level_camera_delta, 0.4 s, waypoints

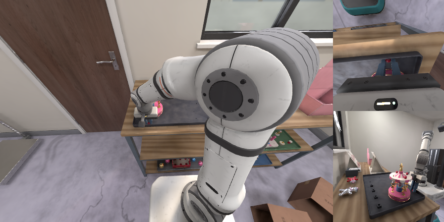R -102 495 403, -1 98 19, -100 0 -4, 15. Base. Camera 518, 0 71 71, 100 0 0

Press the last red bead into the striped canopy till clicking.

R454351516500519500485 B500500500
